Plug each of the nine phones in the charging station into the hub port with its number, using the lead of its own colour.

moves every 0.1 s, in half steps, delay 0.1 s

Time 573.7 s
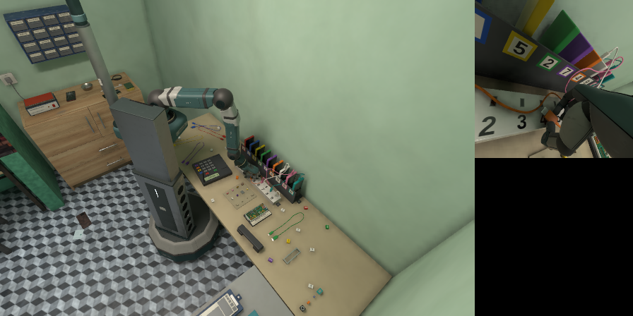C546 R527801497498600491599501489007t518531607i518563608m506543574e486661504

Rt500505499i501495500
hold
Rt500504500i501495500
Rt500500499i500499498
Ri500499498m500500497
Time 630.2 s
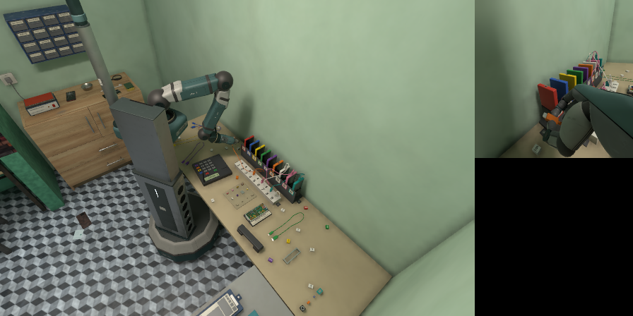C546 R500773556538569562588496452001t517534607i519554607m506545563e485658542

R531466452452484485500
R535470454448484487500
R539470454448482487500
R546470455446482488500t502514491
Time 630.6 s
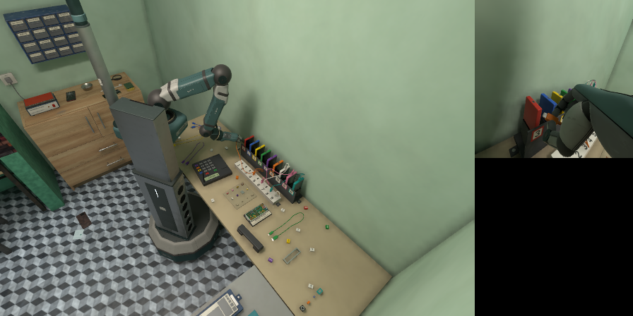C546 R507764543540584536591470470001t517534607i519554607m506545563e482643531

R548470457447482490500
R550470455447482492500
R553470450445482494500
R558470444443482494500
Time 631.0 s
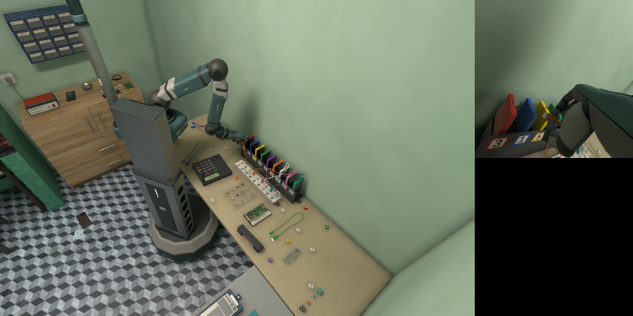C546 R516758533543590510590458494001t517534607i519554607m506545563e479636526

R562470439443484494500
R568468435445484496500
R569470432445486498500
R571470430443486498500
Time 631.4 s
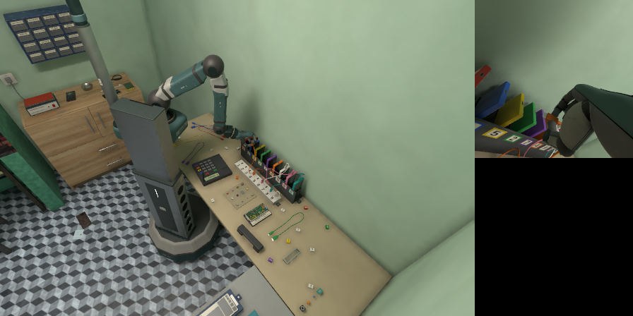C546 R530752519546586478588459524001t517534607i519554607m506545563e475629520

R573470430444484500500
R575472432446486502500
R577478434448486501500
R581494445454486501500
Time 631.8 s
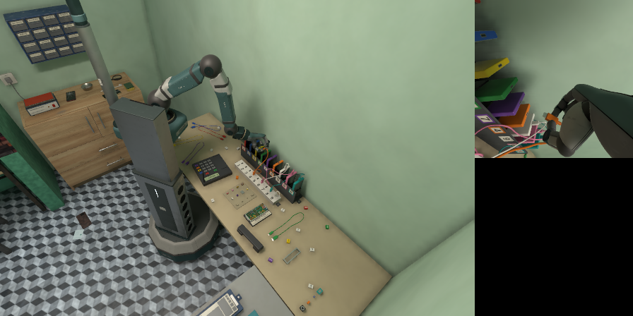C546 R546745503550571451584474549001t517534607i519554607m506545563e473627515

R579514464464488502500
R561548492480490500500
R544570517492492499500
R531568525
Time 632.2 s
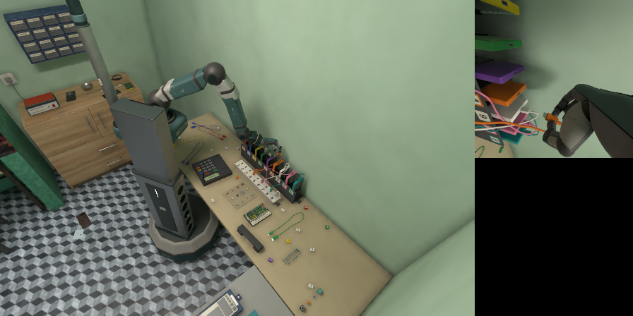C546 R562748494555557438579490561001t517534607i519554607m506545563e479636512

R522556522500496500500
R514542519
R509530513502498500500
R507518509
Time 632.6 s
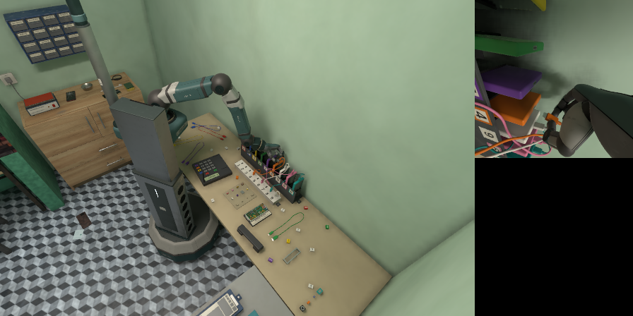C546 R568760498557556439577491563001t517534607i519554607m506545563e484648513

R503508506
R500504502
hold
Rt501514490i503485490
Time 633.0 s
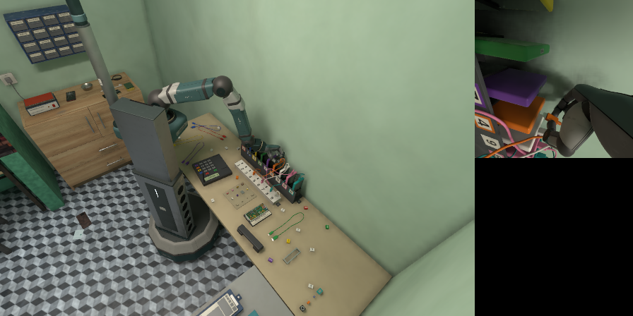C546 R569763499557556440577490564001t517534607i519554607m506545563e485651514

hold
hold
hold
R500504500
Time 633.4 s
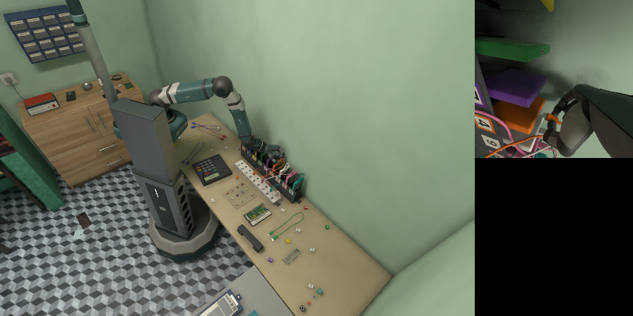C546 R569763499557556440577490564001t517534606i519554607m506545563e485651514

R502508500
R502508500498500500500
R500506500
R498504502500500500500
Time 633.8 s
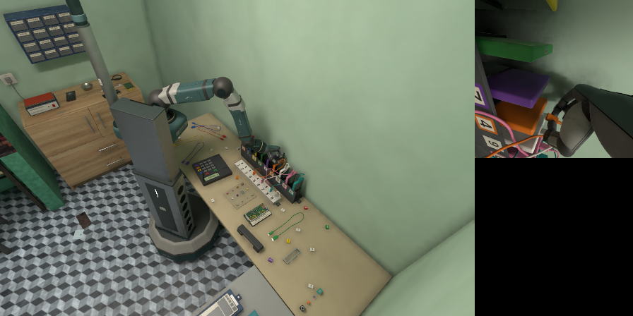C546 R569764499557556440576491564001t517534606i519554607m506545563e486652514

R496502502
R494502503
R494502503
R494502503
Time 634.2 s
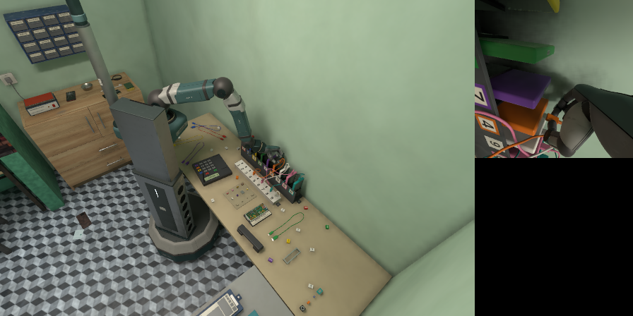C546 R569765499557556440576491564001t517534606i519554607m506545563e486653514

R494502501
hold
hold
hold
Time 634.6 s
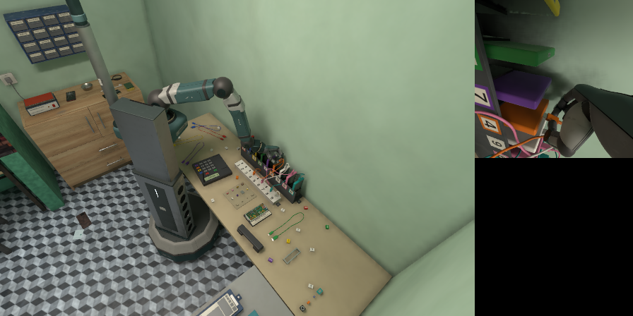C546 R568765499557556440576490564000t516534606i519554607m506545563e486652514

R498502502502500498500t503515490i503482488
R496504504504500496500t504517489i504481487
R497504506504500496500
R496504504506502497500
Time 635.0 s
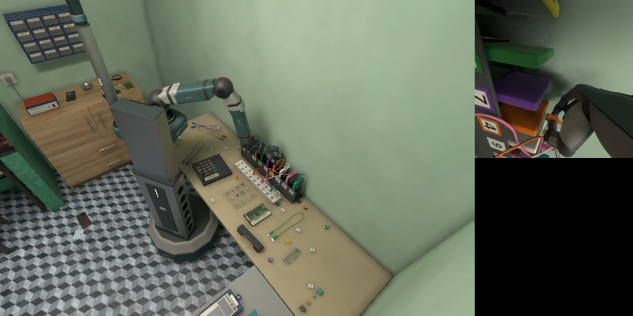C546 R567765500558556440576488563000t517534606i519554607m506545563e486653514

R500504500517508508500
R502502498524512516500
R500500500504502504500
R498502502478490482500
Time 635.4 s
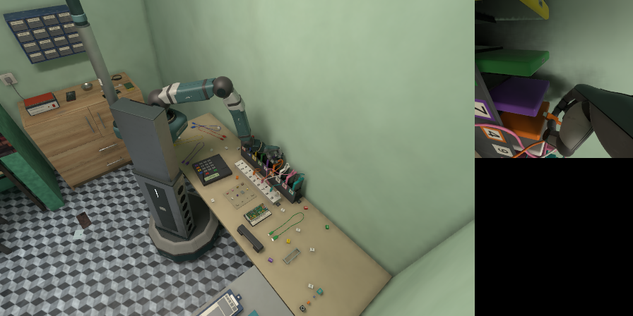C546 R567766500552565444580485558000t518534606i519554607m506545563e485651514

R496504502462486468500
R496506502462488466500
R500506500491498493500
R500504498522506522500
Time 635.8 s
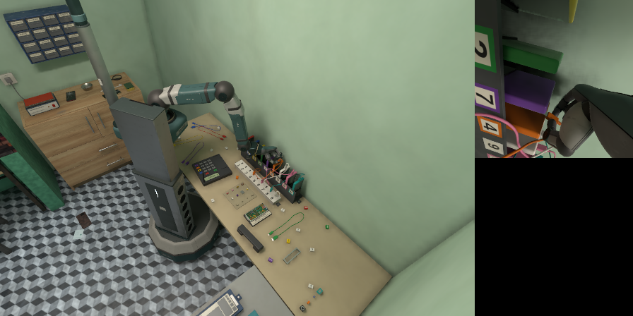C546 R567765501566541438572485567000t518535606i519554607m506545563e488659515

R500504498522508522500
hold
hold
R500494500t502515490
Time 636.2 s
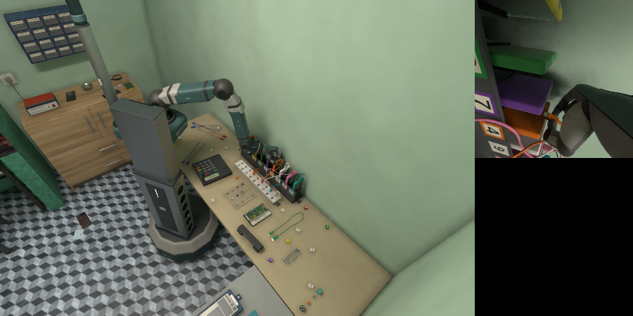C546 R567766501559555441576486563000t518535605i519555608m506545563e486655514

R502486498500500502500t502515491i504482487
R509482493498500502500t501514492i504482488
R511488491496500504500i504483488
R509492493
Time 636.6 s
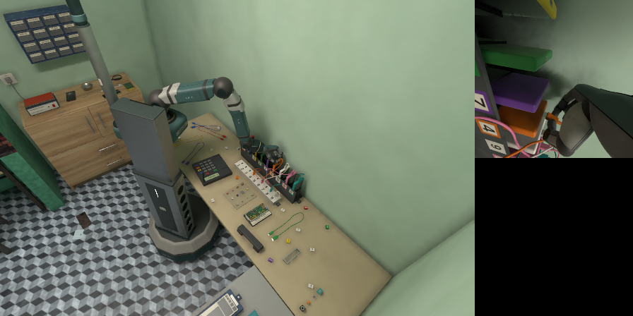C546 R568764500558556441577487563000t518535606i519555608m506545563e486652514

R508496495498500502500t501513491
hold
hold
hold
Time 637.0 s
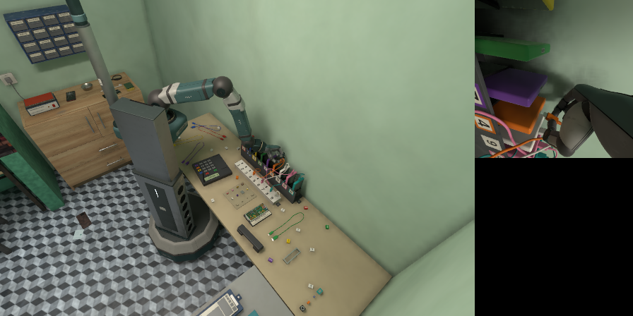C546 R569763499557556440577489563000t518535606i519555608m506545563e485651514

hold
Rt501513493
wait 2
R502504500
R502508498498500500500
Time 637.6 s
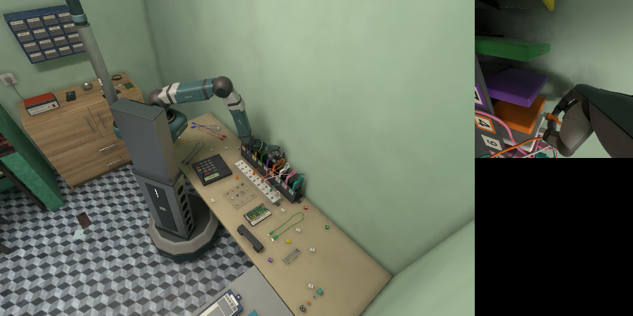C546 R569763499557556440577489563001t518534606i519554608m506545563e485652514

R502508498
R500506500
hold
R498502502
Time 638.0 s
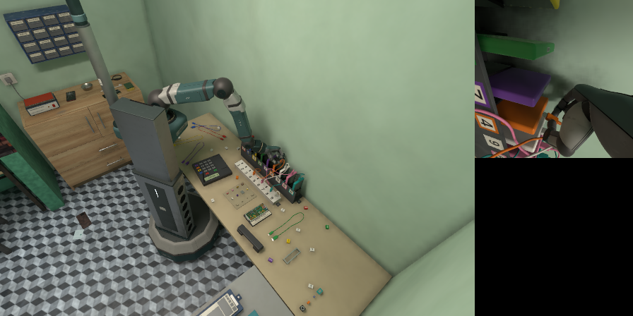C546 R569765498557556440577490563001t518534606i519554608m506545563e486653513

R496504502
R494504501
R494502501
R494502501
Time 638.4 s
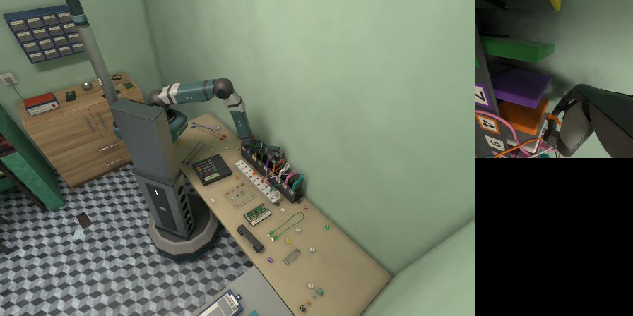C546 R569765499557555440577490563001t517534606i519554608m506545563e486653514

R494504503
hold
hold
R494502503500500500500
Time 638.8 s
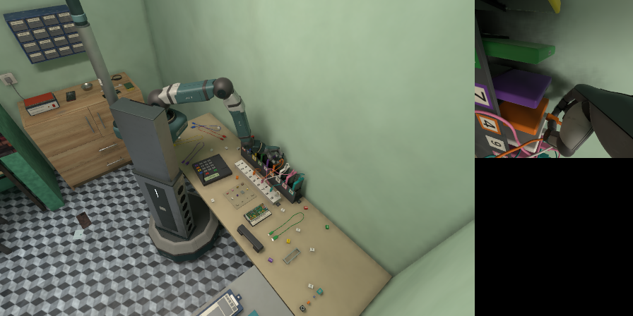C546 R568765499558555440577490564001t517534606i519555608m506545563e486653514

R494502505502500498500
R492502505
R493504507502500498500
R491504509504500498500
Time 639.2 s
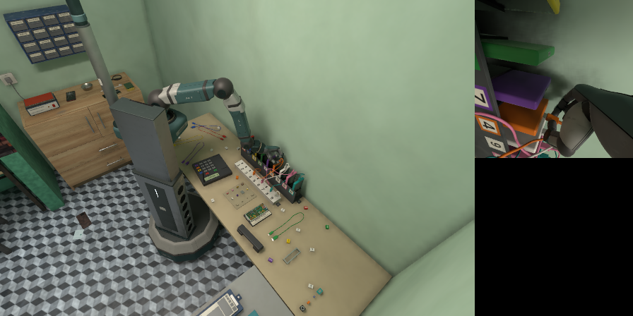C546 R568765499558555440577488563001t517534606i519554608m506545563e486653514

R489504509504500498500
hold
hold
hold
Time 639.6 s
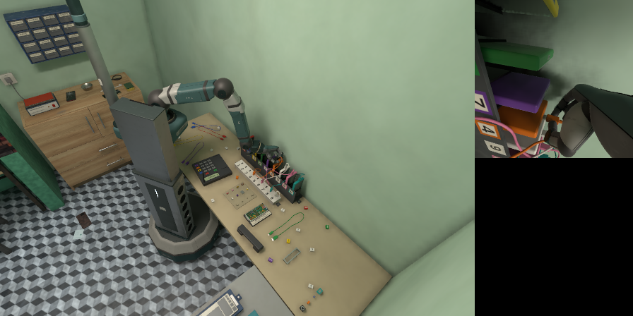C546 R568765500559555441576485563001t515534607i519555608m506545563e486654514

hold
hold
hold
hold
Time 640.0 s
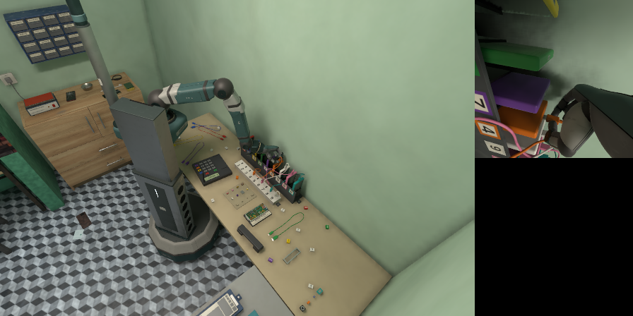C546 R568765500559555441576485563001t515534607i519555608m506545563e486654514

hold
Rt505515490i505481485
R494506503502500504500t505516489i505480483
R496506500515506512500t505517489
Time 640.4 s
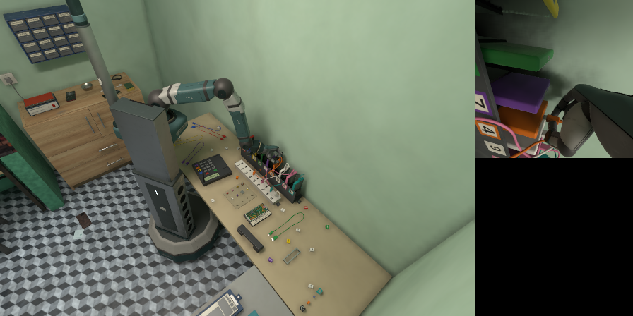C546 R568765500559555441576485563001t515534607i519555608m506545563e486654514

R496506500524510520500
R492508503507502505500
R490510505480490486500i505480484
R489510507463486472500
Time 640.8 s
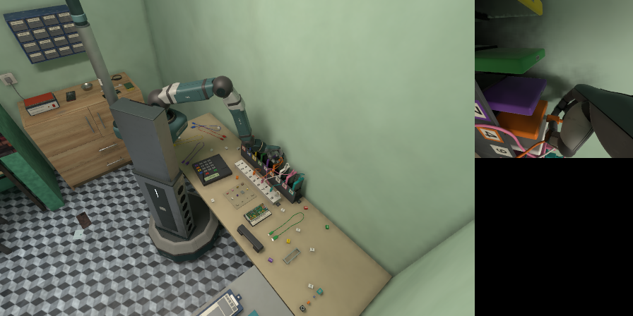C546 R568765500554563444580484559000t515535606i519555608m506545563e485652514

R490512505462488468500
R492512503491498495500
R494510501523506524500
R494508501522508522500t507515491
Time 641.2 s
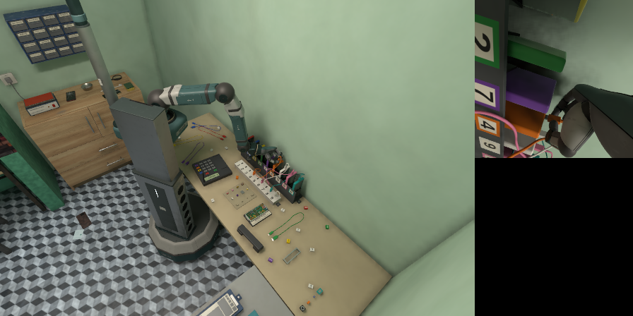C546 R568765501566543438573485567000t514535605i519555608m506545563e487659514

hold
R492508503502500504500
hold
hold
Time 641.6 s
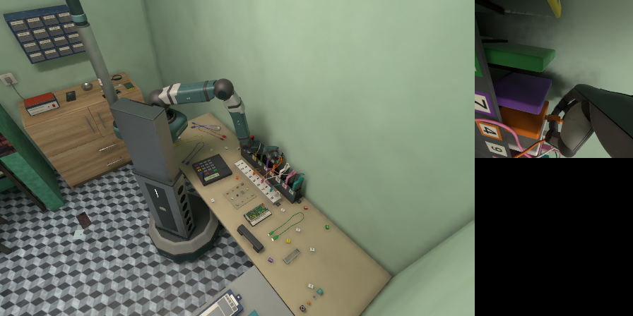C546 R568765500559555441576485563000t514535606i519555608m506545563e486655514

R496508498518508516500
R497508494535516528500
R497508492537520526500
R495508494528518519500
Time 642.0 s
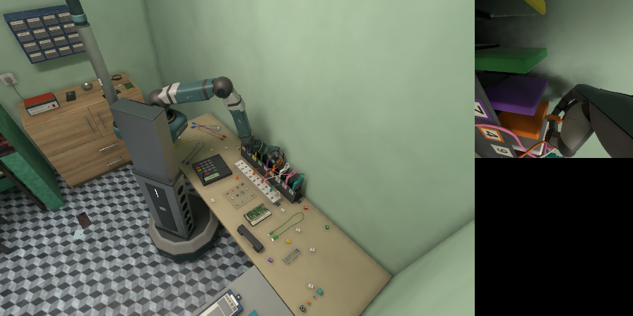C546 R568766499550567445581485556000t515535605i519555608m506545563e485651513

R492508501507504505500
R491508507481488490500
R489508509463480478500
R489510511452478467500
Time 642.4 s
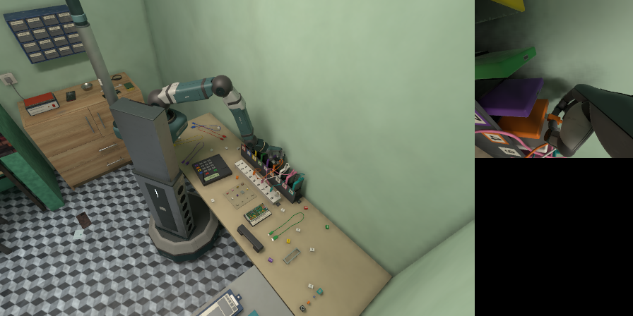C546 R568766499546571448584484552000t516535605i519555608m506545563e485650513

R489512509443480456500
R489512507447486453500
R494512503485496488500
R500510498527506527500
